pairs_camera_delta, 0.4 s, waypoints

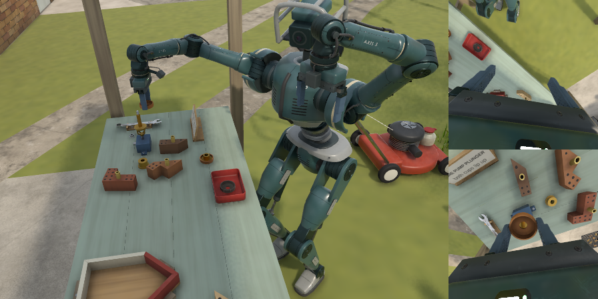R -314 -186 1494, 4 82 58, -5 58 -82, 53. L 248 -108 979, 4 82 57, 63 43 -65, 110. Base. Camera 919, -4 -82 -57

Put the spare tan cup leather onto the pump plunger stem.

R: position x=+0 y=+0 z=+0 rotation rx=+0.0 ry=+0.0 rz=+0.0 grip=-2 | L: position x=+0 y=+0 z=+0 | base forward=+24 left=-39 turn_left=+0.2
